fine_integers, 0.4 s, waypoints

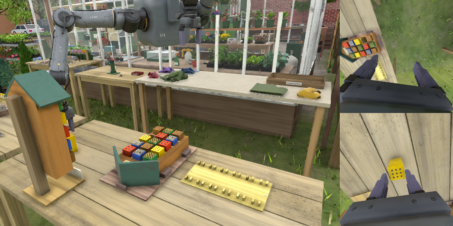R 101 -695 125, 0 0 -100, -27 96 0, 47. L 318 -40 527, 0 0 -100, 0 100 0, 94. Base. Camera 1340 -817 657, -79 48 -38, 54 84 -5
10093,-69463,12540,4328,-31106,23,4701,31786,-4039,52699,5,-31409,11,9400,0,0,0

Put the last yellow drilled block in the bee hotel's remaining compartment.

10172,-69256,8618,4336,-31093,23,6801,31804,-3987,52700,5,-31411,1,9400,5,3,-1
